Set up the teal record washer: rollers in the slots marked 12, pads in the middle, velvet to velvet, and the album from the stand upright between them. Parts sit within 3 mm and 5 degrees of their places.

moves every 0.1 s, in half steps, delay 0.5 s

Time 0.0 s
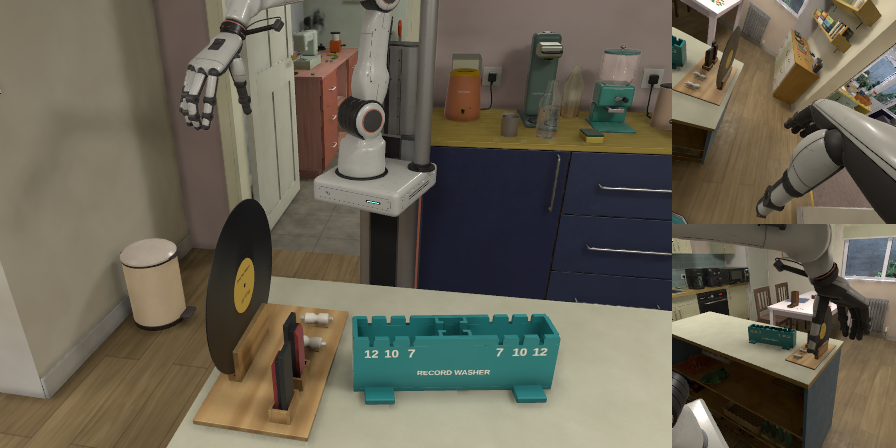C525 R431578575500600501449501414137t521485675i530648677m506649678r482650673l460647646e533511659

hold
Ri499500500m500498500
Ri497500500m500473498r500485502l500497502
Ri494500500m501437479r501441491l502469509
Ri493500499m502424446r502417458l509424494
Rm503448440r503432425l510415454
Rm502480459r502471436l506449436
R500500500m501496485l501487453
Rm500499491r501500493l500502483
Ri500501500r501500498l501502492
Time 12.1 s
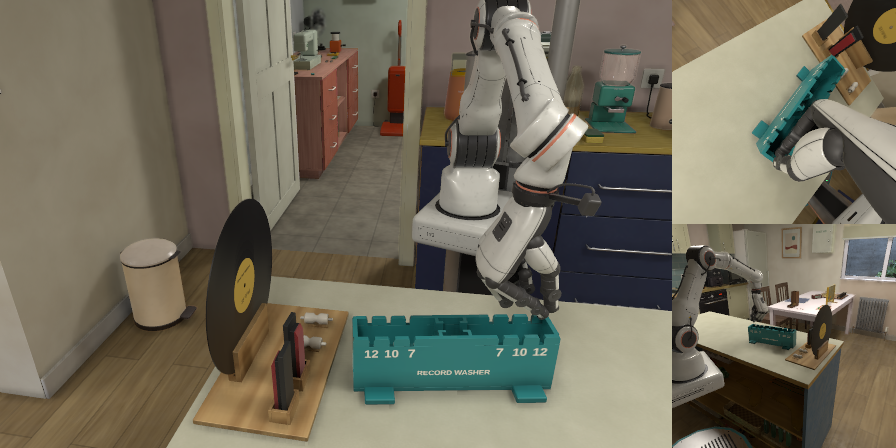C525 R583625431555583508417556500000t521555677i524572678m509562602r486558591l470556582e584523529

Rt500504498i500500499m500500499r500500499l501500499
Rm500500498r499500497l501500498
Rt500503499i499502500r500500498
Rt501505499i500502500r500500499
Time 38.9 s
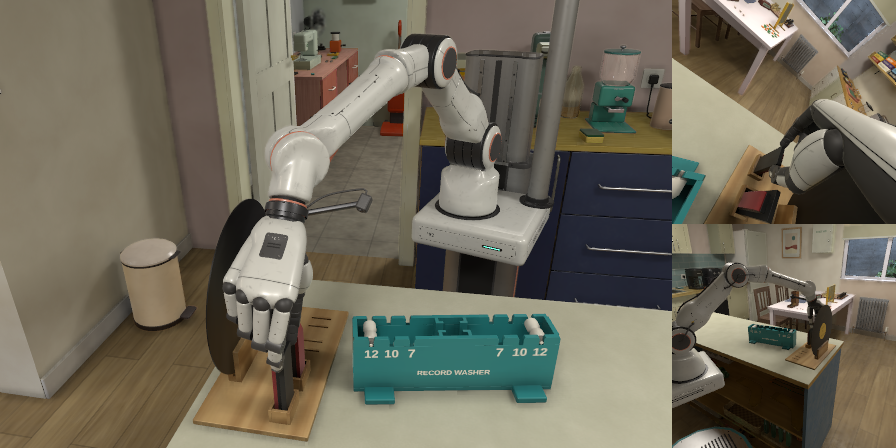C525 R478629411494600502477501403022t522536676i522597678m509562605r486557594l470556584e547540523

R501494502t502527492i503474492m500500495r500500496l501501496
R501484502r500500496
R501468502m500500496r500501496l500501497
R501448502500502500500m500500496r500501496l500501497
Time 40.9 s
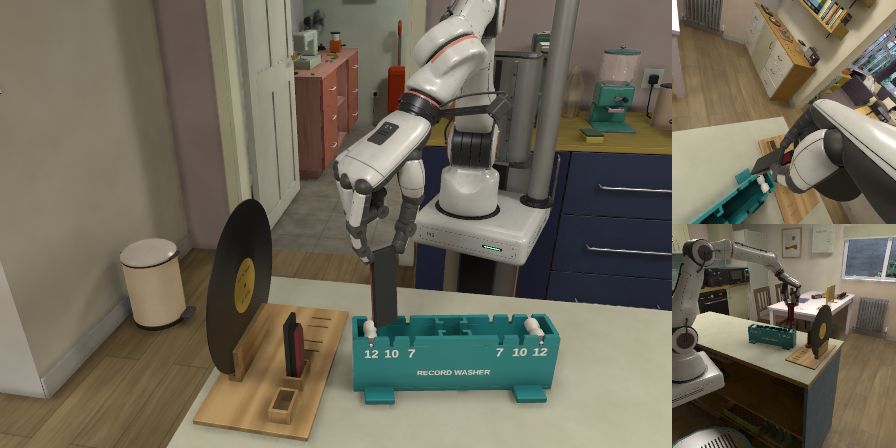C525 R519591422501600499412501453019t522538676i521593678m510564589r486560580l469560573e577518541

R523524508506516499500
R507512505
R502504504
hold
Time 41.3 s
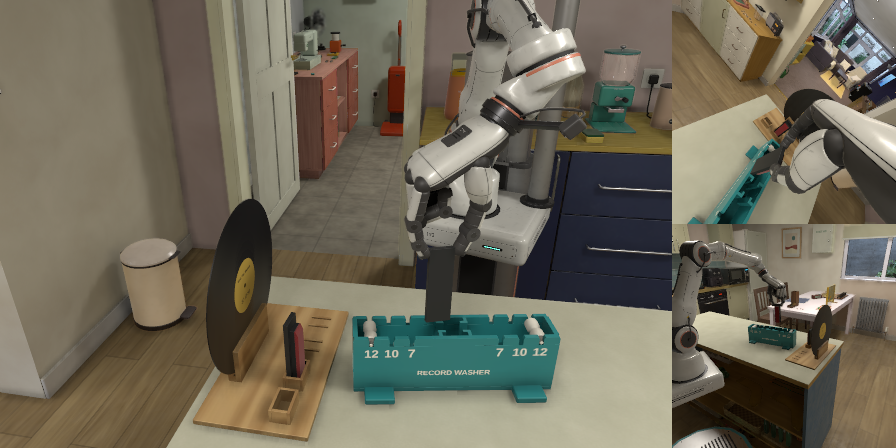C525 R541594426499600504401499488019t522538676i521593678m510564589r486560580l469560573e584519536

hold
R500504504
R498512505501498497500
R498516505
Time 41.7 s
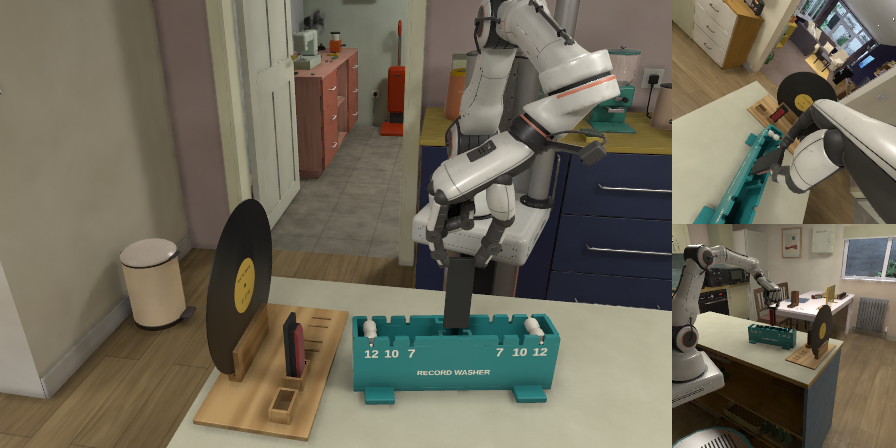C525 R547599427499600507400499502019t522538676i521593678m510564589r486560580l469560573e586522530

R497516504
R499520503
R500524504
R500522504
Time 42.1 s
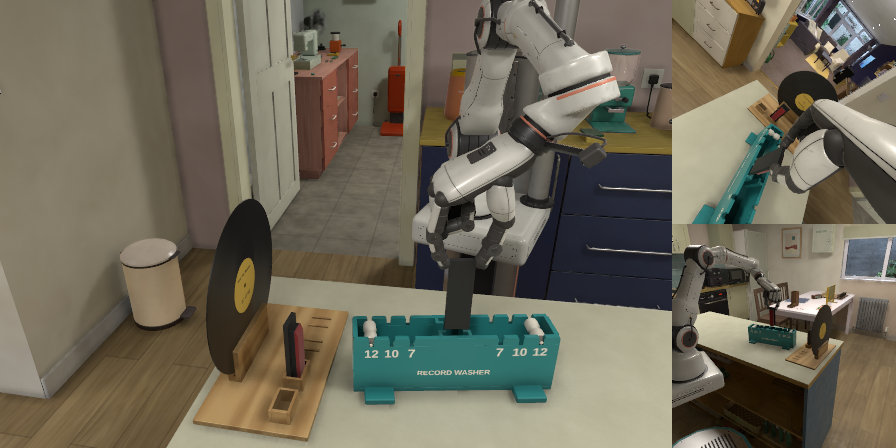C525 R548600427500600508400500502019t522538676i521593678m510564589r486560580l469560573e586522530

R499518503
R499510503
hold
hold
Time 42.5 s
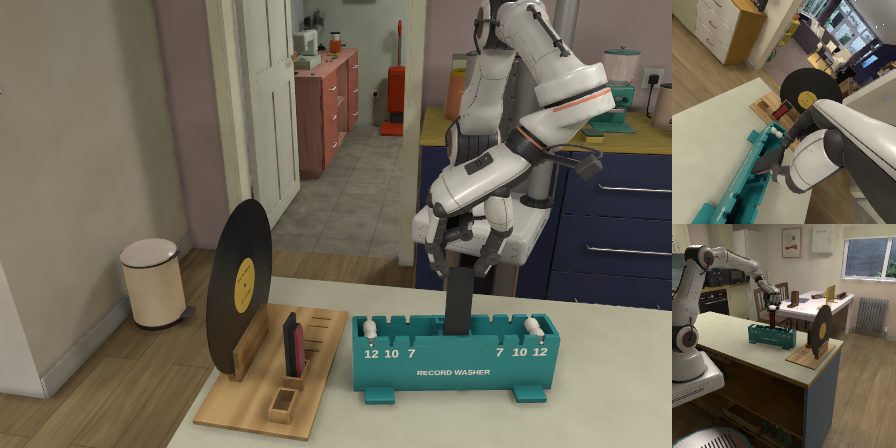C525 R547605428501600508400501501019t522538676i521593678m510564589r486560580l469560573e585523530

hold
R499510503
R499522503t501526493r499501499
R500540504500500500500
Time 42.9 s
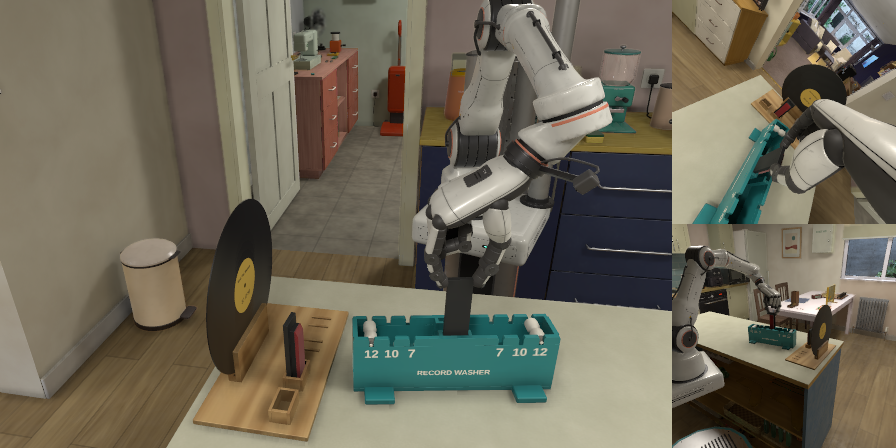C525 R547609428501600508400501501019t522538676i521593678m510564589r486560580l469560573e585523529

R500550504
R499558503
R499556503
R499548503
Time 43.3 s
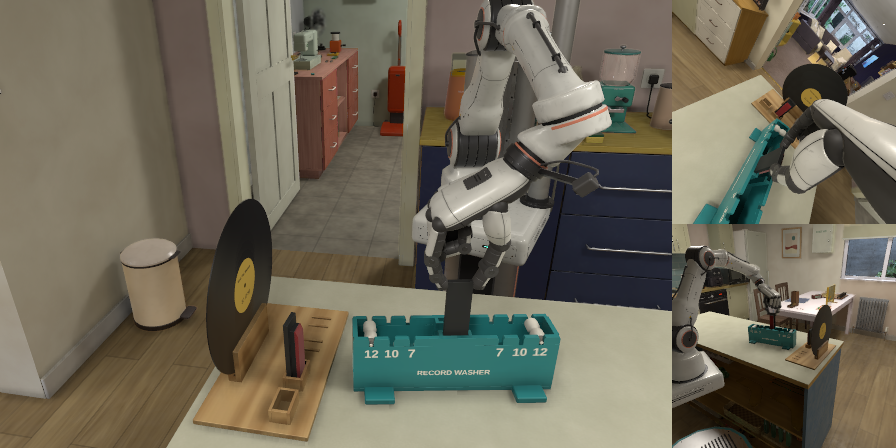C525 R547610427501600508400500501019t522538676i521593678m510564589r486560580l469560573e585523529

R500538504
R500530504
R499520503
hold
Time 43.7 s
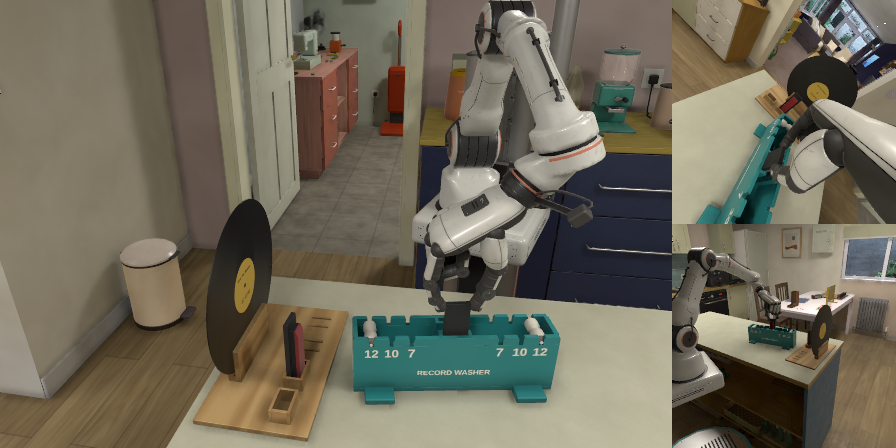C525 R547622427500600508400500501019t521538676i521593678m510564589r485560579l469560572e585525526

R500510504
hold
hold
R500508504t501513497i502486497
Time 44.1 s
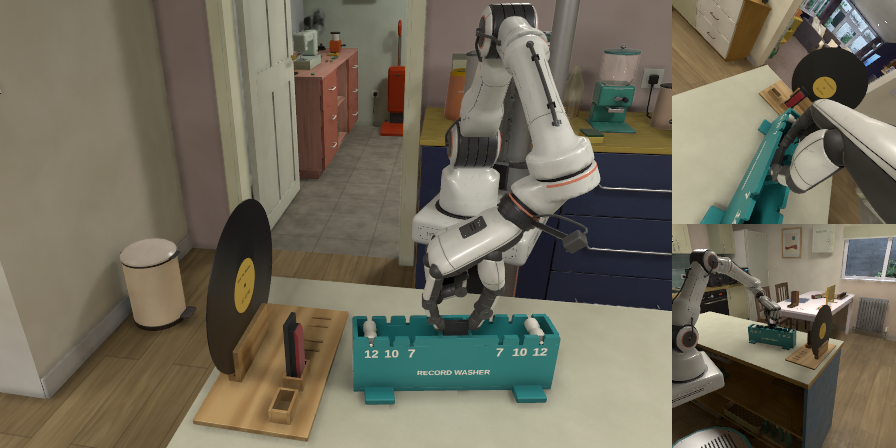C525 R547629427500600508400500501019t521538676i521594678m510564589r485560579l469560572e585526524

R500506504t500501500i500499500
R500502504t500499500i500501500
R500500504t500498500i500501500
R499498503t500498500i500501500
R499494503t500498500i500502500
R499484503t500496500i500505500m500498506r500500504l501497503
R497472504t500498500i500503500m500499508r500499505l501497504
R489458504500490500500t501496500i501504500m499500508r500499504l501496505
R477448504499480498500m499499508r500498508l501499507
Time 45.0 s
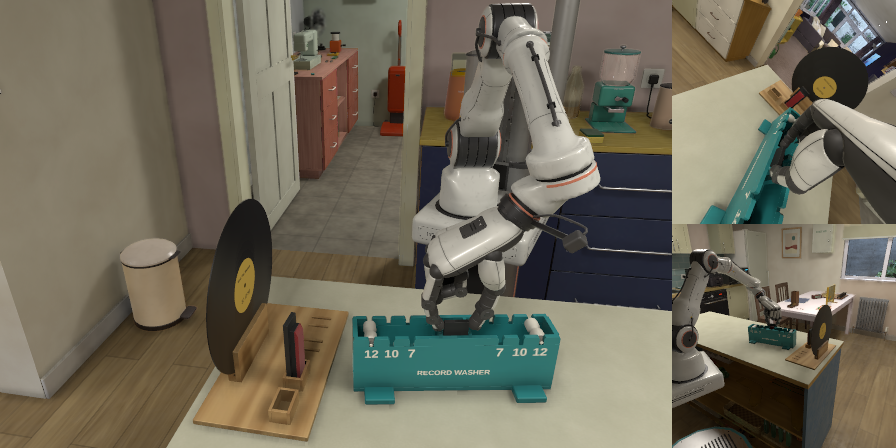C525 R548629428500600508400500501023t520536676i521596678m510564589r485560579l469560572e585526524

R455442504499466494500i500502500m500498506
R434444504500454491500m500499505r500499506
R419446506500448491500m500500503r500500503l501500503
R413450507499446494500m500501502r500500503
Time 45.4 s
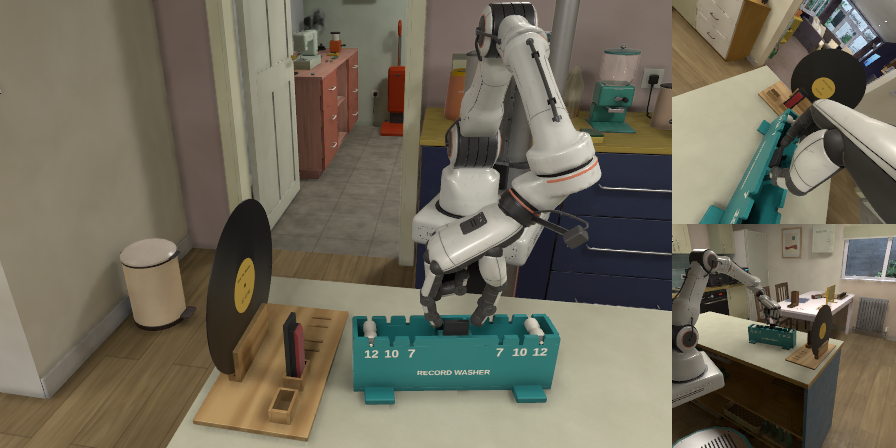C525 R548627428501600508400500501027t520533676i521600678m510563595r485560583l469557575e585526525

R410456506496446497500r500499502
R408466507496446500500
R404482507494446506500
R402496508493450508500
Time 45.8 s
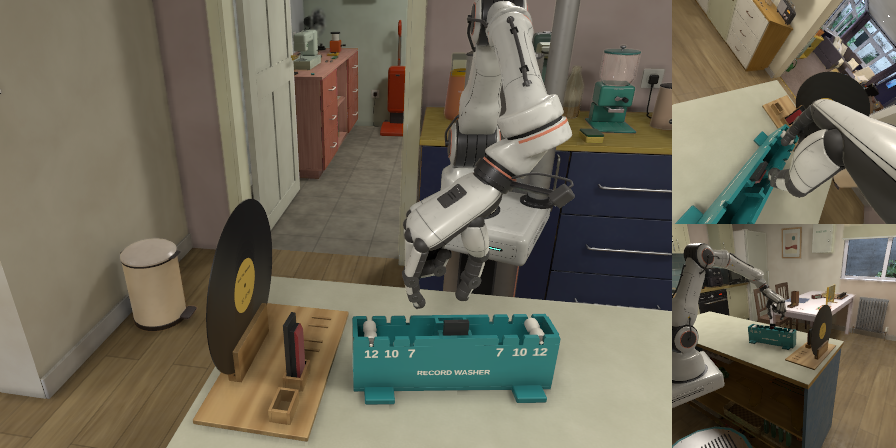C525 R538615428503600509403505476030t521530676i521603678m509561603r486558591l469556582e582520534

R404514507495456507500
R405526506495460507500
R410536506497464506500
R414542506497468506500
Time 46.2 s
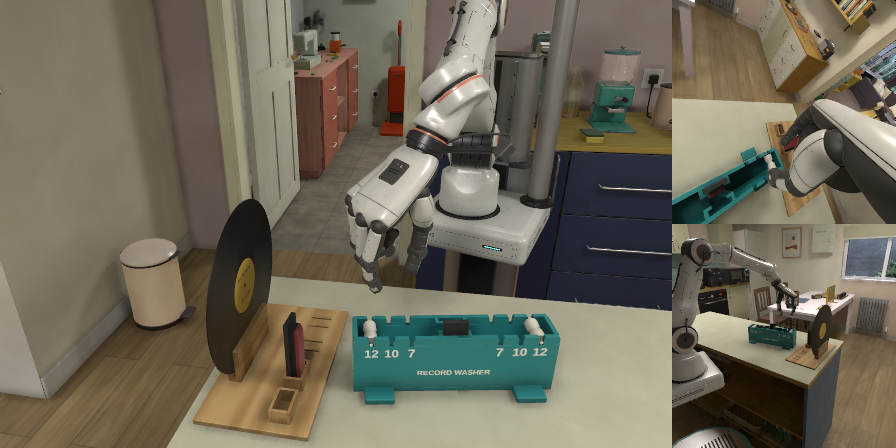C525 R519606429502599510422508439031t521530676i521603678m509562605r486557594l470555584e575517542

R425546505498472505500
R443542504497476504500
R467532502497484504500
R484522504499492503500
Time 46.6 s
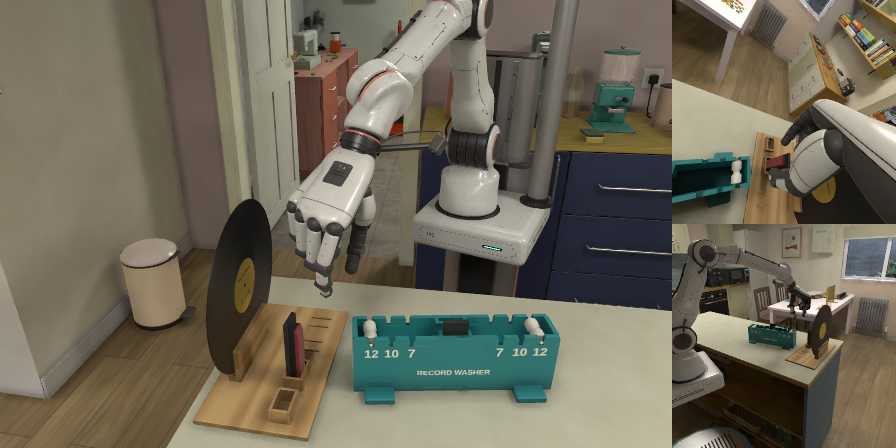C525 R498609430494600508448504415031t521530676i521603678m509562605r486557594l470556584e567519542

R495510503498496501500
hold
hold
R503498501
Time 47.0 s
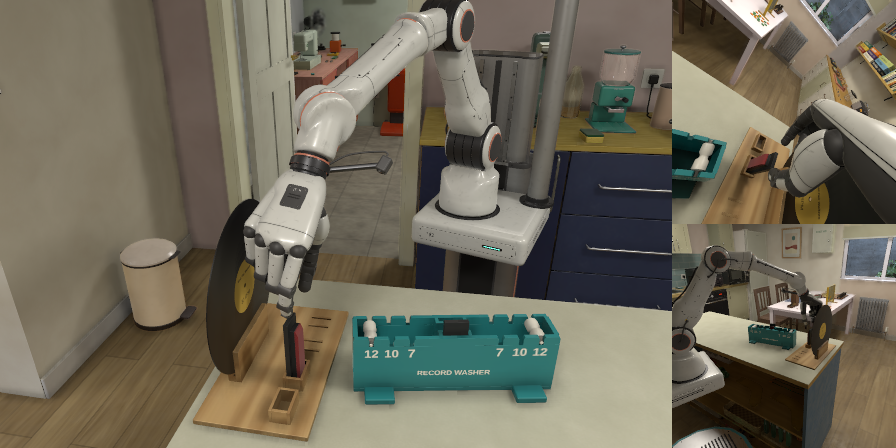C525 R481618431489599506468502405031t521530676i521603678m509562605r486557594l470556584e557524538

hold
hold
hold
hold
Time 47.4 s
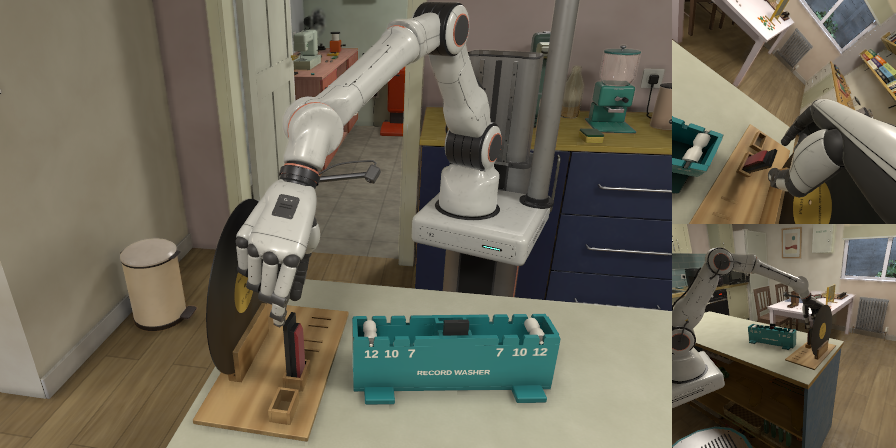C525 R479622431488599505473501404031t521530676i521603678m509562605r486557594l470556584e555526537

R503498501
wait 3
R499504503
R499512503
R499520503
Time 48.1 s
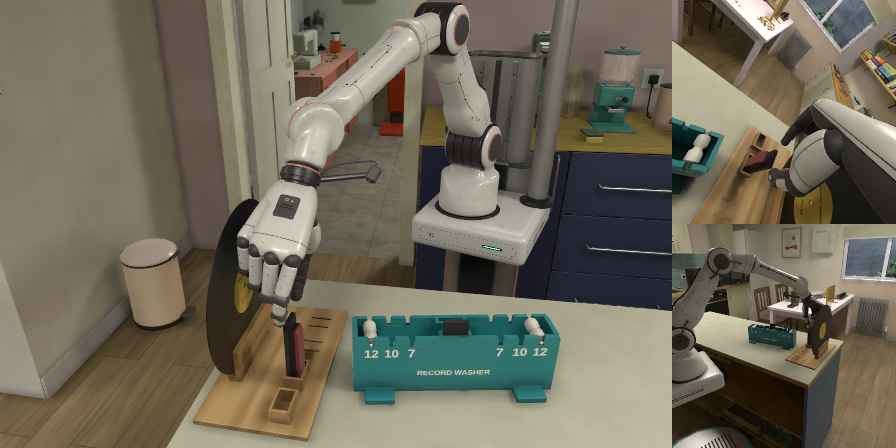C525 R479622431488599505472501404031t521530676i521603678m509562605r486557594l470556584e555526537

R499524503
R500522504
R502516504t500502500i500497500
R501508502t500504500i500495500
Ri500495500
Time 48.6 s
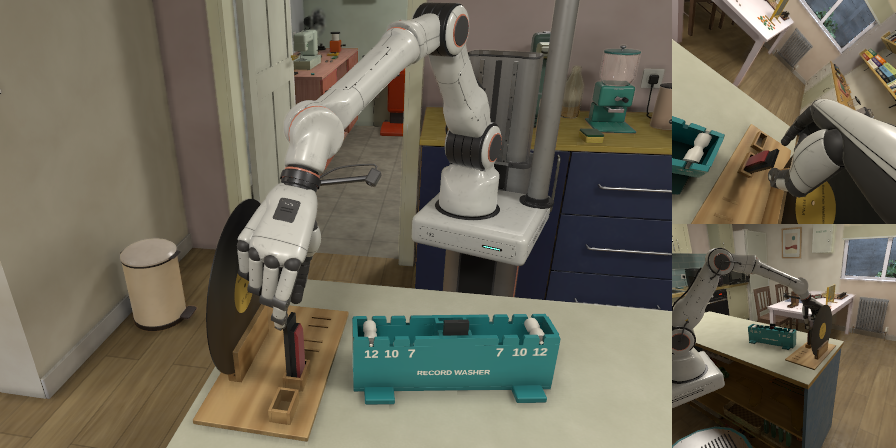C525 R479624431488599505472501404031t521530676i521603678m509562605r486557594l470556584e555526537

R501500502t500503501i500495500
Rt500503501i500495500
Rt500504500i500495500
Rt500505500i500494500
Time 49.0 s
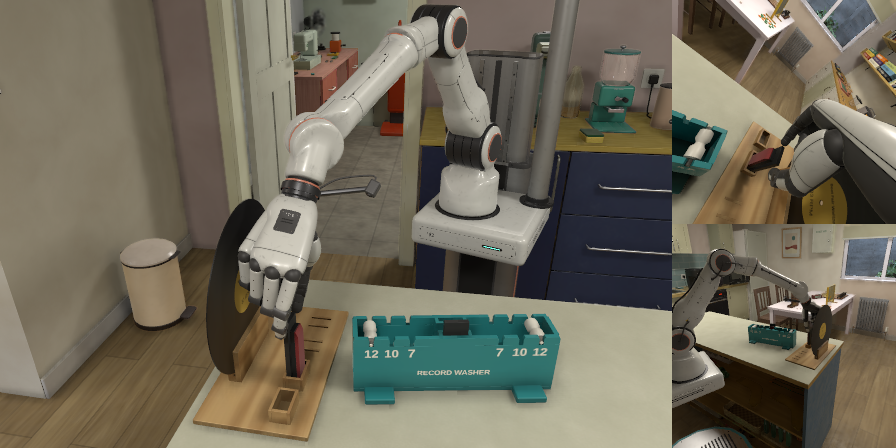C525 R479628431488599504472501404029t521531676i521602678m509562605r486557594l470556584e554527536

Rt500506499i500494499
Rt501516496i502484495m500500497r500501497l500501497
Rt502526493i503475492m500499495r500500496l501500496
Rt502528491i504474491m500500495r500500496l501501496
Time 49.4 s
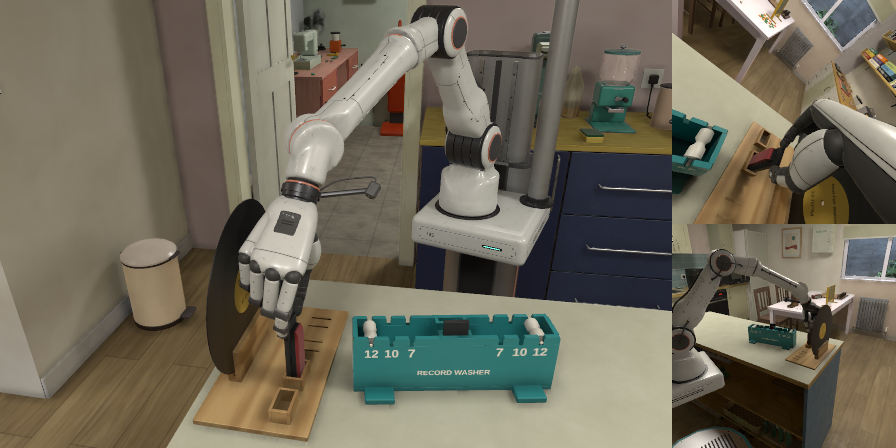C525 R479628431488599505472501404022t521536677i522596678m509562605r486557594l470556584e554527535

R501496502t502529491i504473491m500500495r500500496l501501496
R501484502m500500496r500500496
R500468504m500500496r500501496l500501497
R502446504t503528492m500500496r500501496l500501497
R506430503500504500500m500500496r500501496l500501497
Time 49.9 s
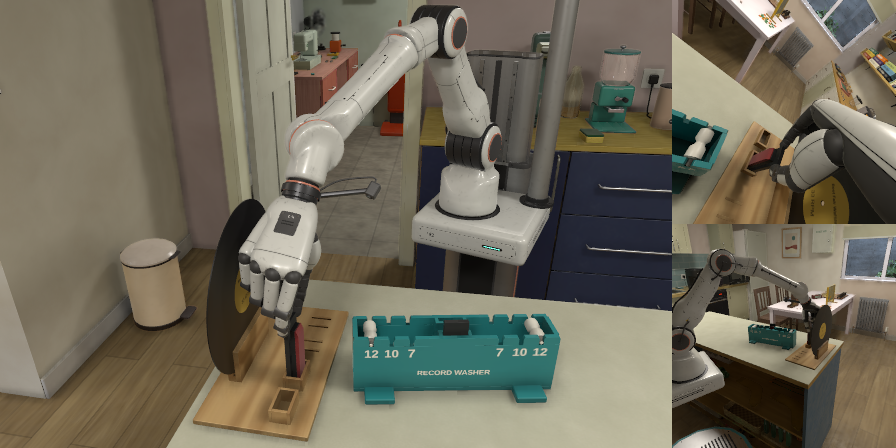C525 R479629431488599505472501404019t521538677i521593678m509561601r486557590l470556581e554527535

R528420505503514501500m500500496r500501496l500501497
R550424509503524501500
R569426510503534501500m500501497r499502498l500501498
R577432512503538501500
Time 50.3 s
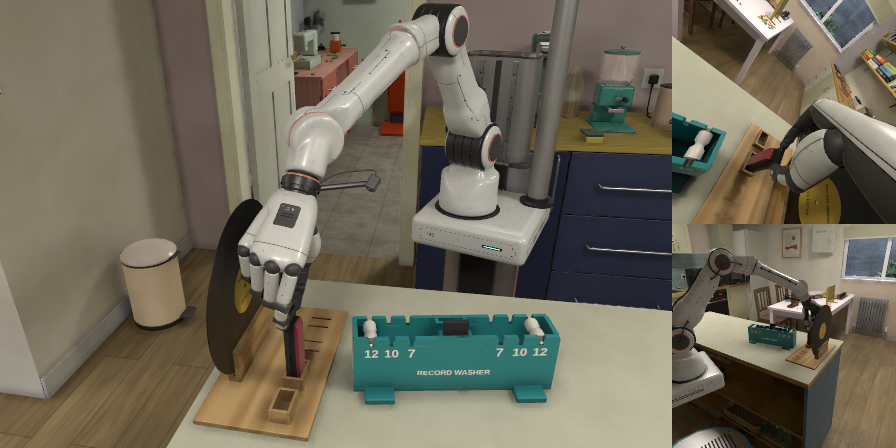C525 R479624431488599504472501404018t521538676i521593678m509562596r486558585l470558577e554526536

R587434514504542503500m500502498r499502498
R592438518502546504500
R596446518500548504500
R600458516499552503500
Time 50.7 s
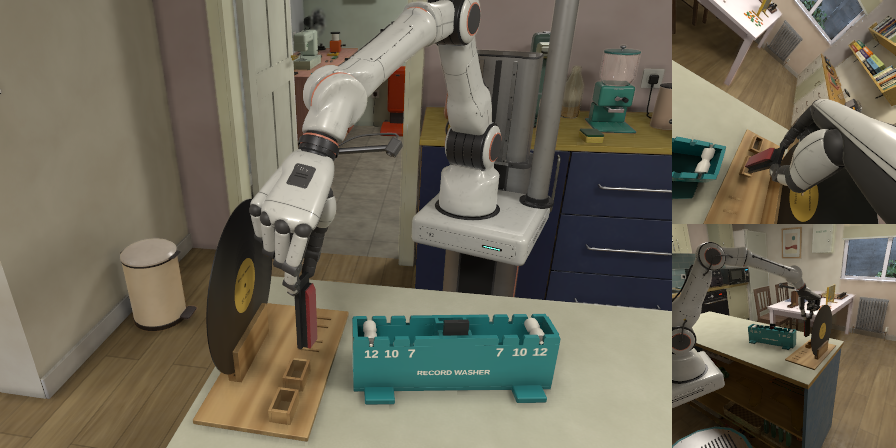C525 R487608432488599506460501408018t521538677i521593678m510562591r486559581l469559573e561521541

R604474516501558502500
R605490513503560501500
R608510509502560499500
R603526505503558496500
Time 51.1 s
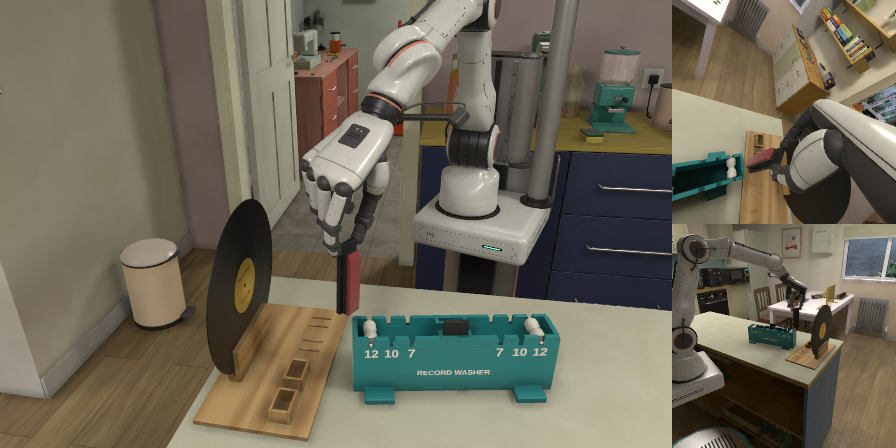C525 R506594435489599509432500427019t521538677i521593678m510564589r485560580l469560572e574515549

R585536501503550494500
R566540500503540494500
R542536502503524496500
R524528503503512496500
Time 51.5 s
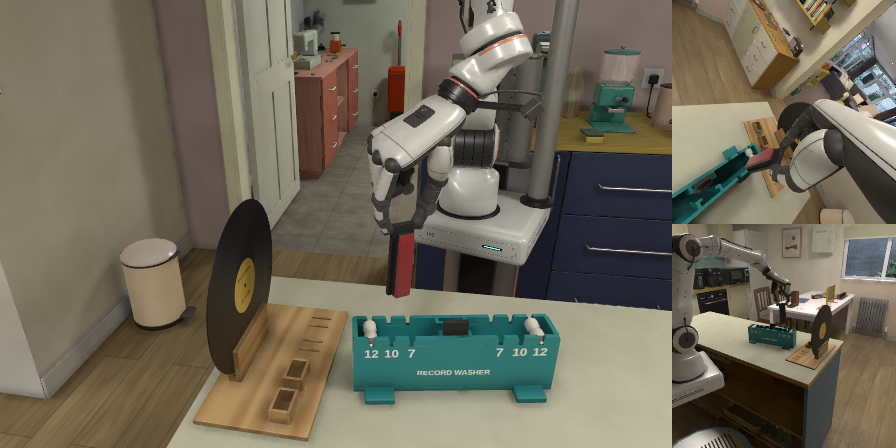C525 R528589438492599511407497463019t521538677i521593678m510564589r485560579l469560572e582514550

R509516504503506496500
R502506504
hold
hold
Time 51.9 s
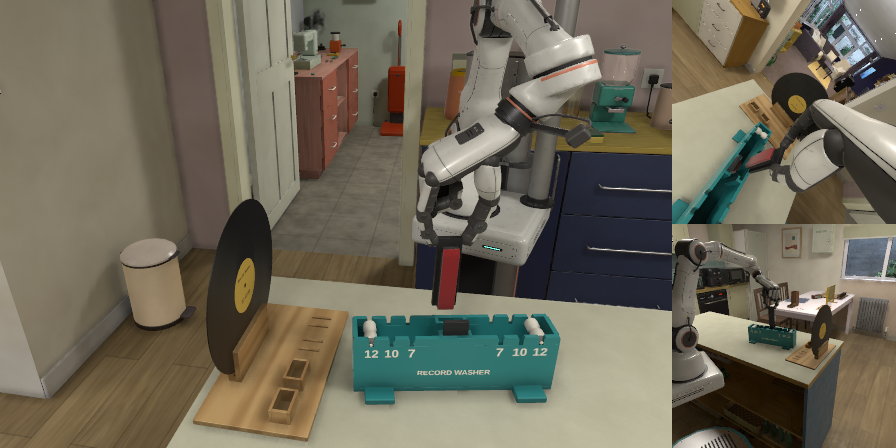C525 R546596438498599512400498497019t521538677i521593678m510564589r485560579l469560572e585517540

hold
hold
R497498504
hold
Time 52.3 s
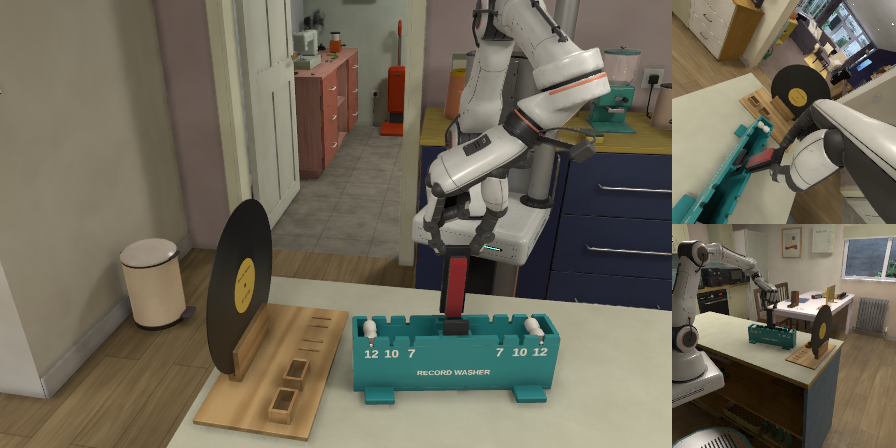C525 R548599438500599513400500501019t521538677i521593678m510564589r485560579l469560572e586519537

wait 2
R497504504497500499500
R497510504495500498500t502528492
R497514504
R497516504
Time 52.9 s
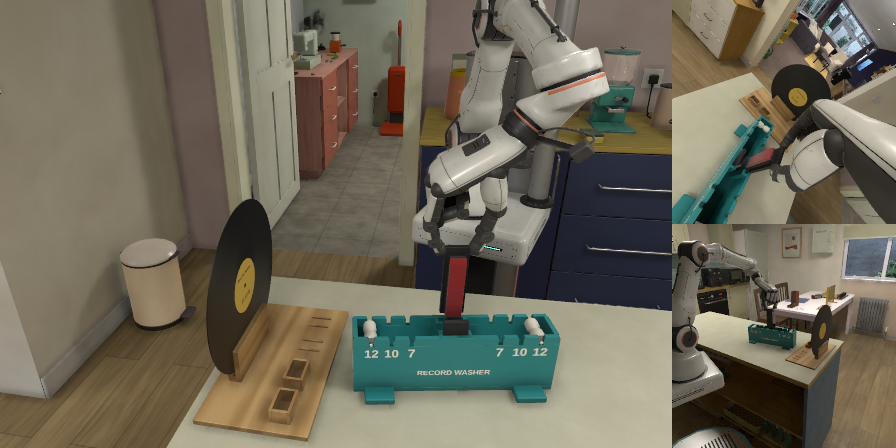C525 R548600438500599513400500500019t521538677i521593678m510564589r485560579l469560572e586519537

R497522504
R499524503
R499520503
R500518504
R499512503
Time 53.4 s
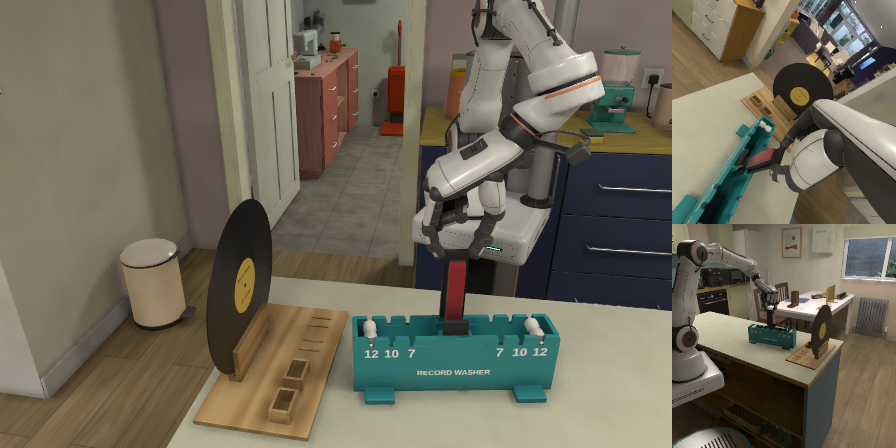C525 R547602438500599511400500500019t521538677i521593678m510564589r485560579l469560572e586518538

R499504503
hold
hold
R499508503
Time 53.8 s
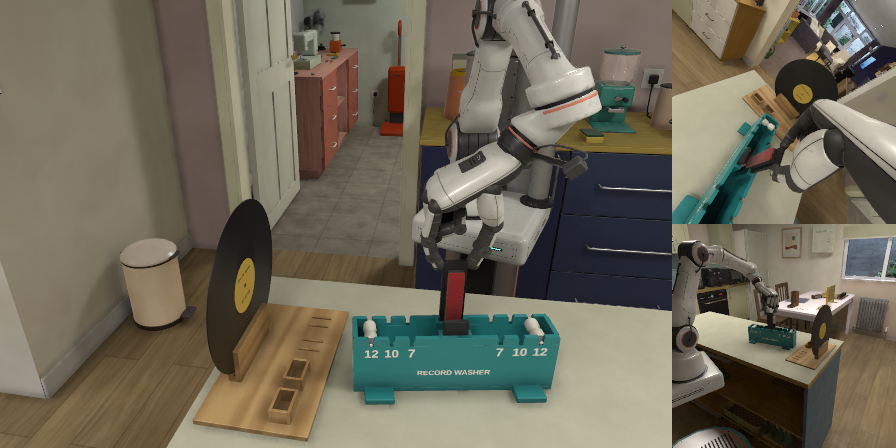C525 R547607438501599511400501500019t521538677i521593678m510564589r485560579l469560572e586519537

R499522503
R499540503
R499552503
R500558504
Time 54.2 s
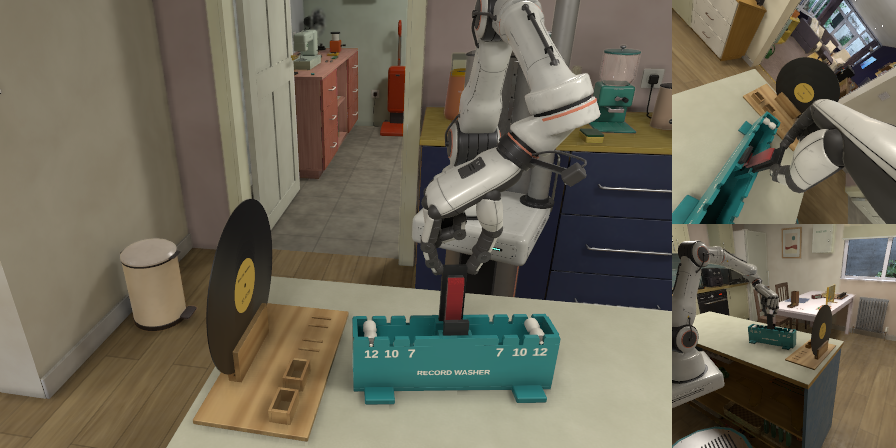C525 R547609438501599511400501500019t521538677i521593678m510564589r485560579l469560572e586519536

R499556503
R499550503
R499540503
R500528504
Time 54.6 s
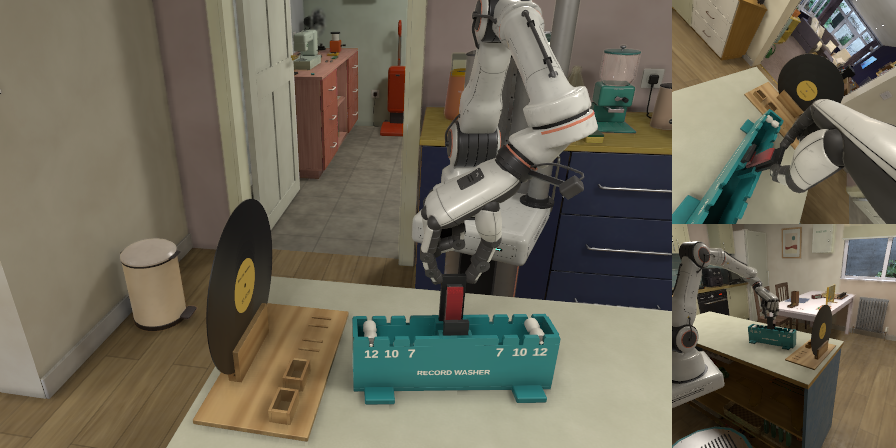C525 R547615438500599511400500500019t521538677i521593678m510564589r485560579l469560572e586519535

R500520504
R499510503
hold
hold
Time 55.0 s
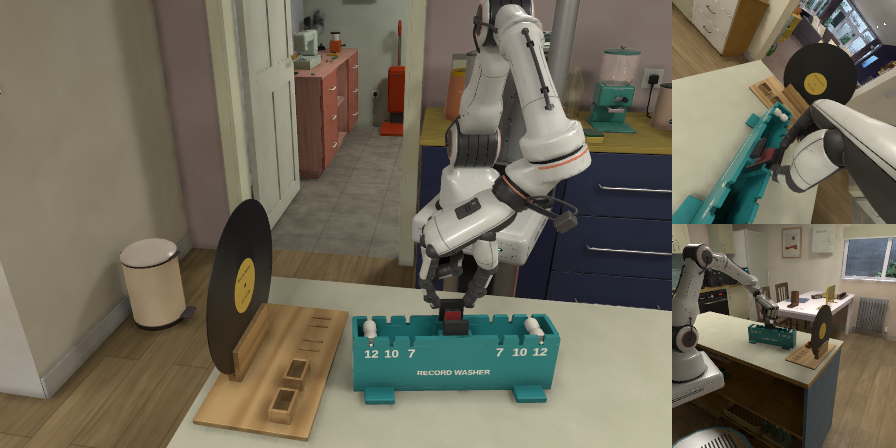C525 R547626438501599511400501500019t521538677i521593678m510564589r485560579l469560572e585521532

R497506504t501514497i502486497
R497504504t501500500i500499500
R499500503t500499500i500501500
R500498504t500499500i500502500
Rt500499500i500502500
R499494503t500498500i500502500
R499488503t500495500i500505500m500498506r500500504l501497503
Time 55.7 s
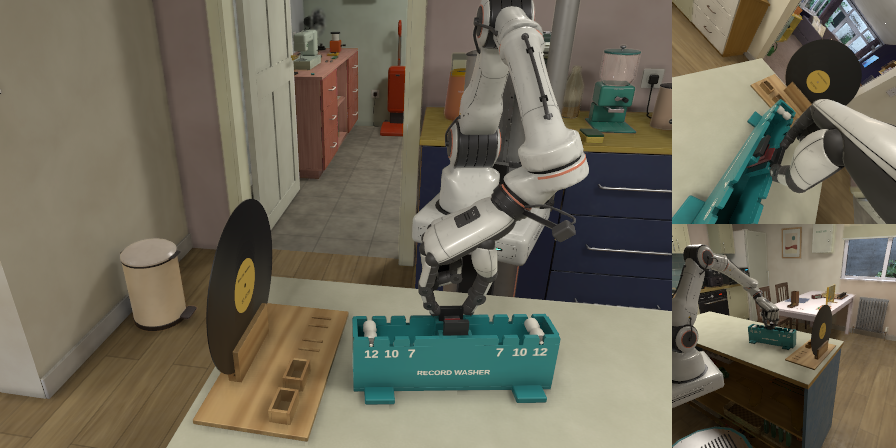C525 R547629438501599511400500500020t521537677i521593678m510564589r485560579l469560572e585522531

R499478503m500497510r500498505l500498504
R499466503500498500500t500498500m499497511r500497510l501497508
R498456501t501500500m499500509l501500505
R499462503m499502505r500500505l501500503
R499474503m500500503r500500503l501500502
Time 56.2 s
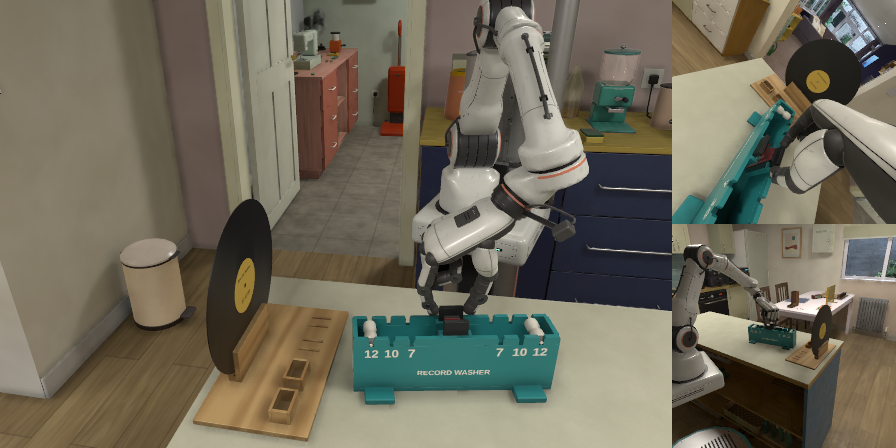C525 R547629438501599511400501500025t521535677i521597678m510564589r485560580l469559572e585522531

R499486503m500500503r500500503l500500502
Rl500500502
Rr500500502l500500502
hold
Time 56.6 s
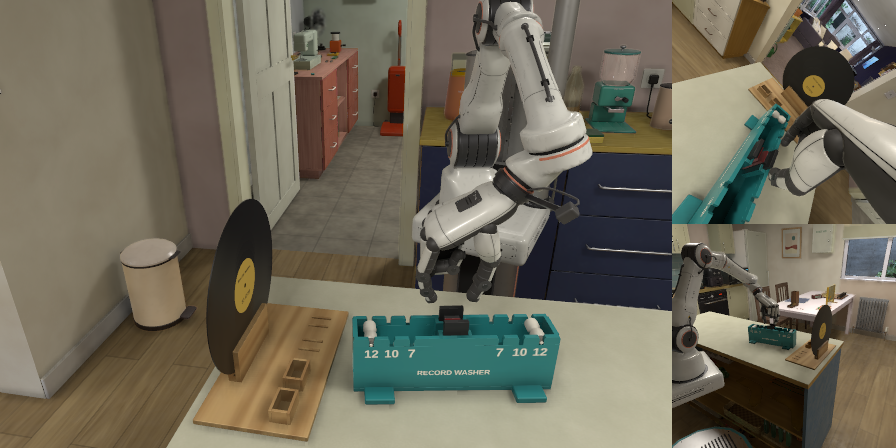C525 R547621438500599511400501499029t521532677i521602678m509561602r485557590l469557580e586521533

hold
Rt500495501i501506501m500501506
Rt500481503i503521503m499503528
Rt500467501i506534501m497531558
Rt501465498i507532498m499575562l501499501
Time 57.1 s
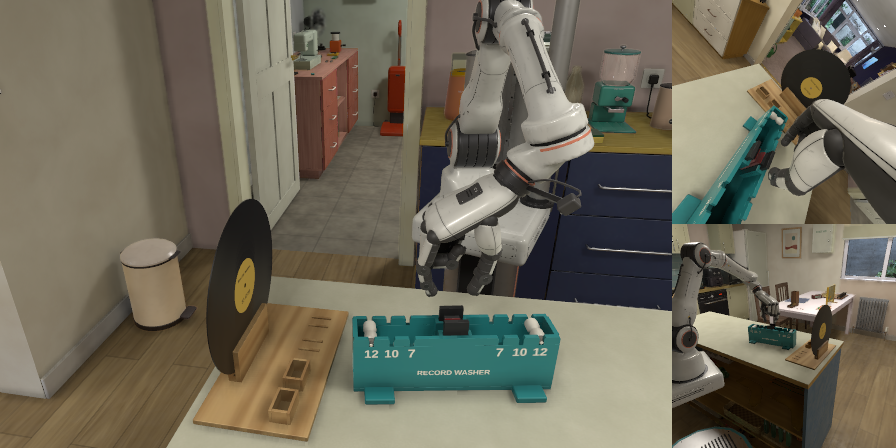C525 R547619438500599511400501499029t521532677i521602678m509561605r486557594l469556583e586520534

Rt500472496i509524496m501572538
Rm503552510
Rm502522500
hold
hold
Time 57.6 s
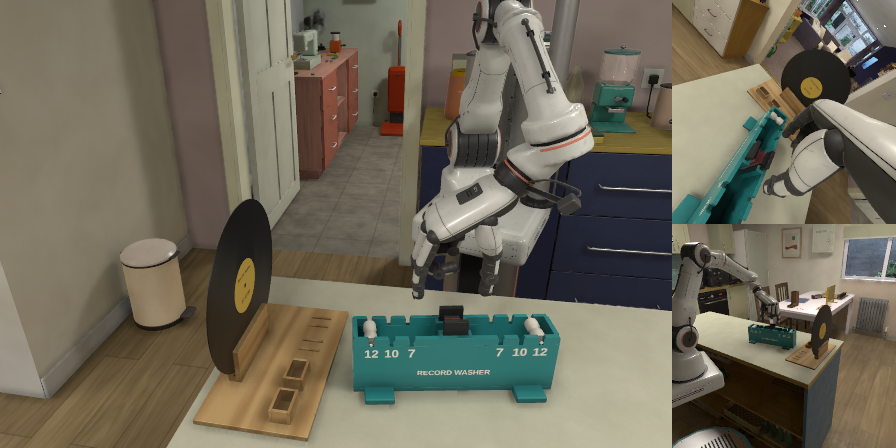C525 R547619438500599511400501499078t521505679i526631680m506578655r486557594l469556584e586520534

hold
hold
hold
hold
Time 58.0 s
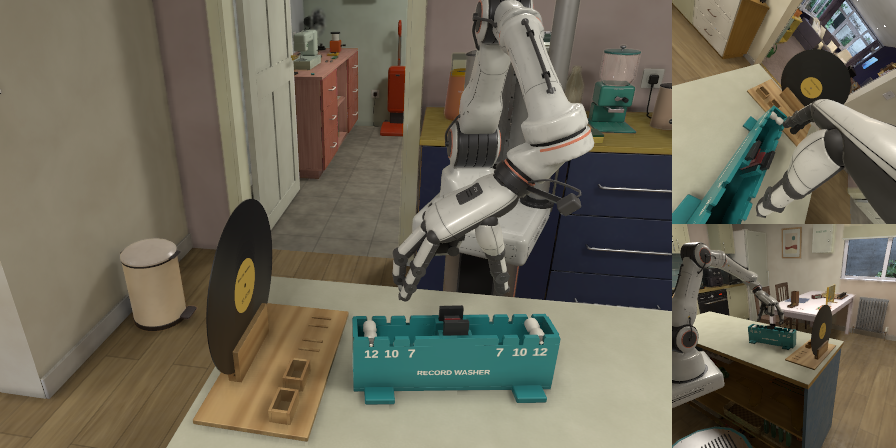C525 R547619438500599511400501499137t521484675i533648677m509648678r486557594l470555584e586520534

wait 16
R493488504498502501500t500510502i500492501m500495500
R485476506496502502500t500515502i500487501m500490500
R468458508494504501500t500515501i500487500m500488500
R451446511490506503500t500510500i500489500m500488500
R439438513489506506500t500509499i501489500m500488500
R429432516489506506500t500511500i501488500m500488500
R426430515488506507500t500511500i500489500m500488500
R426430515487506509500t500511500i500488500m500488500
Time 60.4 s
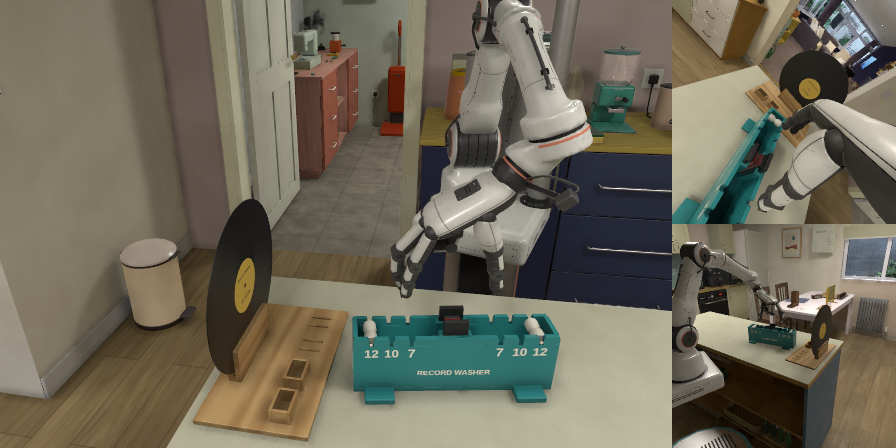C525 R546617438500599510400500500127t521494677i533639678m509643678r486557594l470555584e585520535

R426430515485508510500t500509500i500488500m500488500
R425432514485510510500t500509500i500488500m500488500
R416442514489508508500t500509500i500488500m500488500
R409456513491506505500t500509500i500488500m500488500
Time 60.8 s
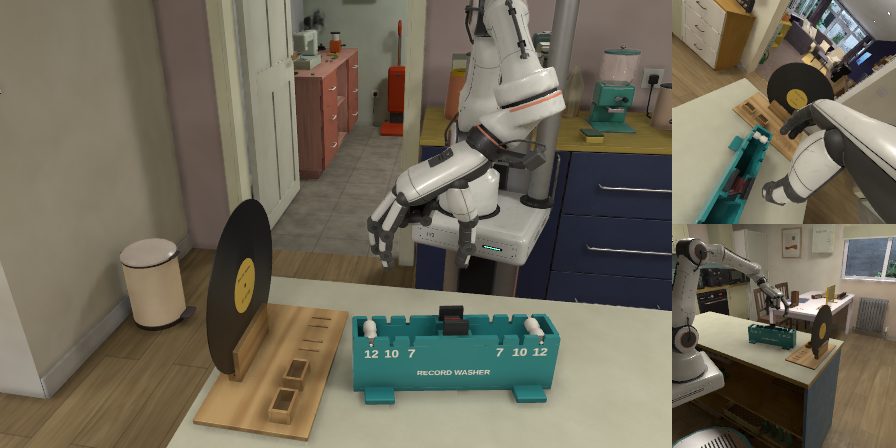C525 R533604440497600502400497505096t521508677i534624678m509627678r486557594l470555584e583517542

R403468514493506504500t500510500i500487500m500488500
R400472514494506501500t500510500i500487500m500488500
R402476513494504501500t500511500i500493500m500488500
R402478513496504500500t500511500i500494500m500495500
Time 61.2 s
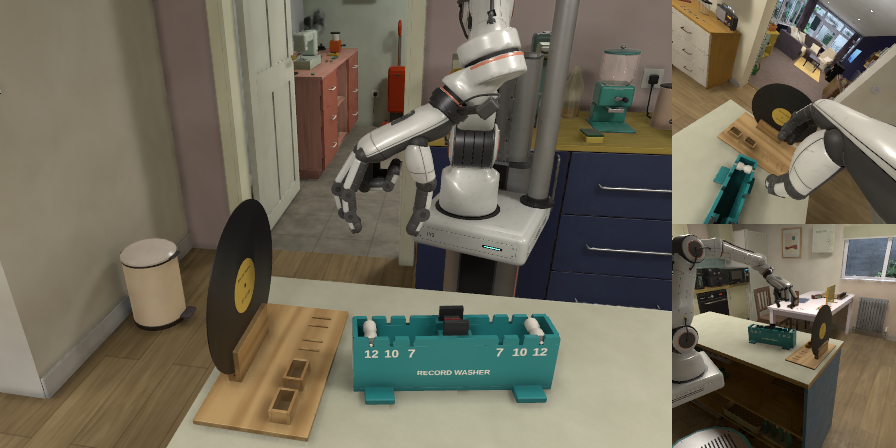C525 R516589442491599492401492511068t521521677i534608678m509611678r486557594l470555584e581514548

R399480512496504500500t500511500m500494500
R402484513496504500500t500503499i499495499m500497499r500500499
R408488511496504500500t501512496i499492498m500490497r500500496l500501497
R419492510496502500500t500502500i500499500m500499500r500499500l501500500
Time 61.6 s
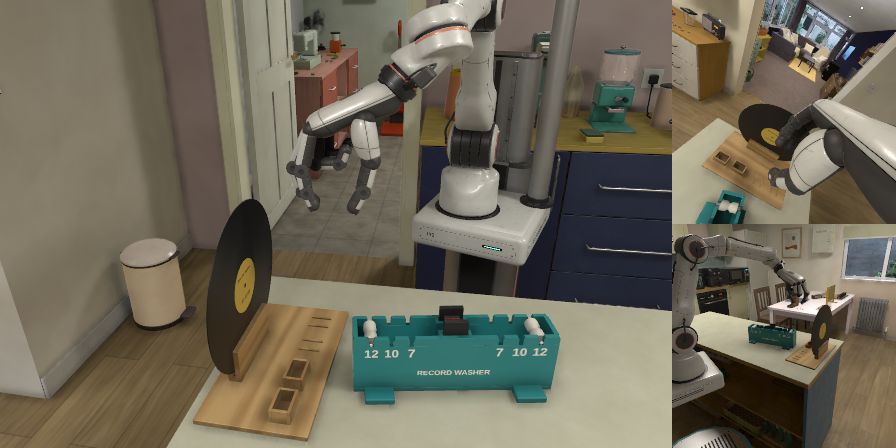C525 R495581445489599487402491516040t521533677i534592678m509595678r486557594l470555584e576515548

R445500507496502500500t500509498i500497499m500497499r500500499l501500499
R471506505t501514496i499495498m500495498r500500496l501501497
R489504501t500497501i500504501m500502501r500500501l500500501
Rt499491503i501506502
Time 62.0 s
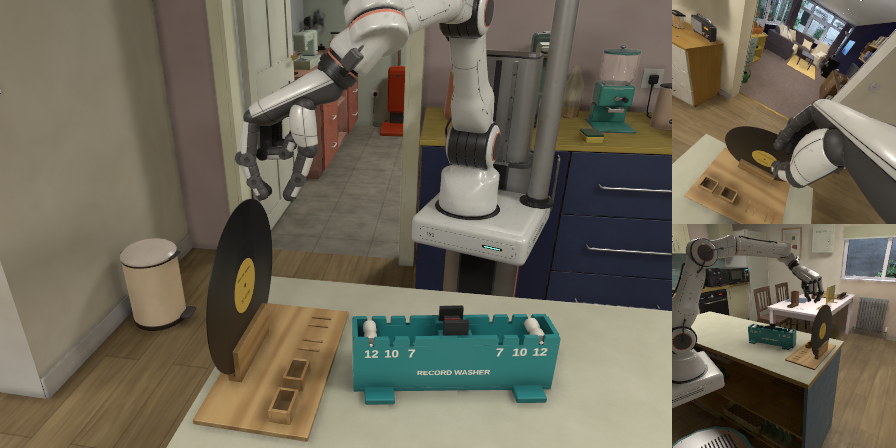C525 R473577447490598485402493519020t522545677i534585678m509587678r486557594l470555584e568518543

hold
hold
hold
hold
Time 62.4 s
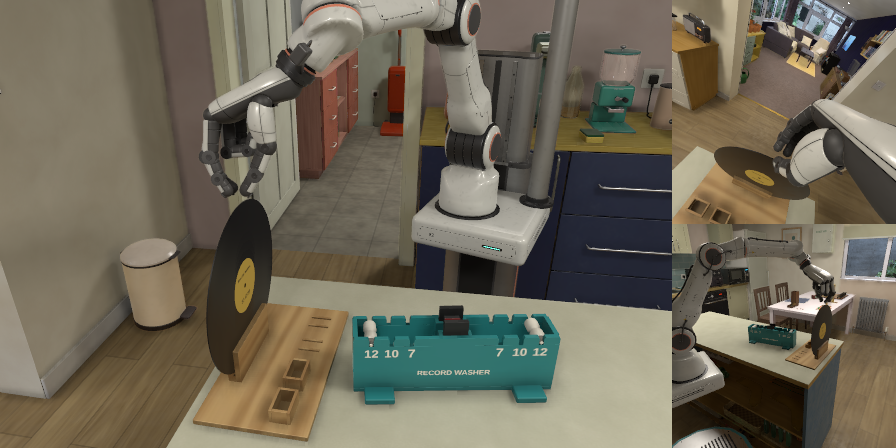C525 R459577448491598483402495521003t522556674i533579676m509581676r486557591l470556582e561521540

hold
R503498501
hold
hold
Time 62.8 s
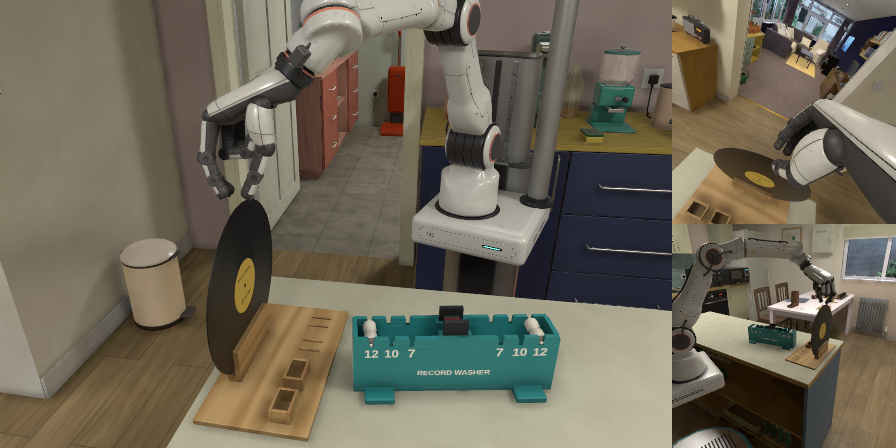C525 R459577448490598483402494521017t521547677i534585678m509585678r486557594l470555584e561521540

hold
R502510504
R502522504
R501530502
R501532502
R501530502
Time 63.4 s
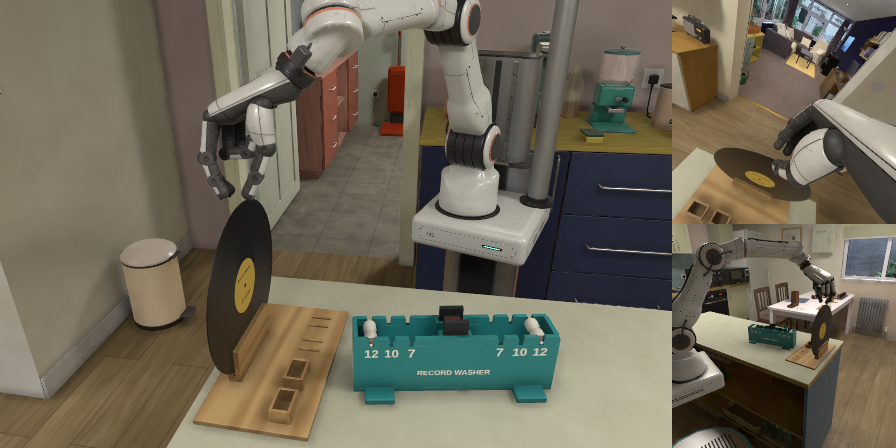C525 R459577448490598483402494521017t521547677i534585678m509585678r486557594l470555584e561521540

R502524504t500503500i500496500m500497500
R502512504t500506500i500494500m500495500
R502504504i500494500m500495500
R499498503t500505500i500494500m500495500
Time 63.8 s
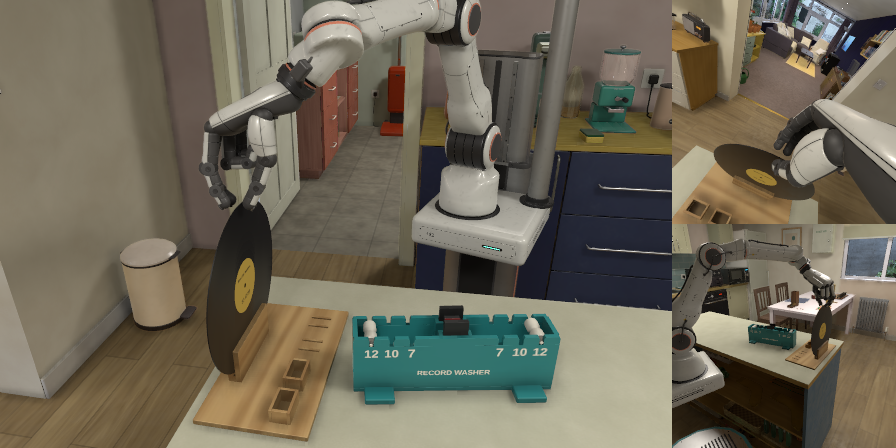C525 R459582448490598483402494521017t521547677i534585678m509585678r486557594l470555584e561521541

Rt500504500i500494500m500495500
Rt500504500i500495500m500495500
Rt500505500i499498499m500495500
Rt501510496i498494497m500496497r500500498l500500499
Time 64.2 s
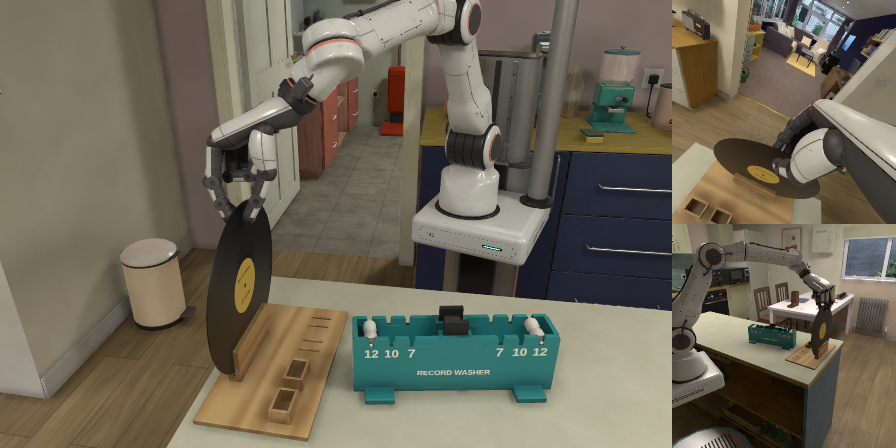C525 R460587448490598483402494521009t521551677i534581678m509582678r486557594l470555584e562521541

Rt502521492i497489496m499492495r500500496l501500496
R501496502t503529487i496484493m499488492r500500496l501501496
R501484502t503527488r500500496l501501496
R501468502t503528489i496484494m499487494r500500496l501501496
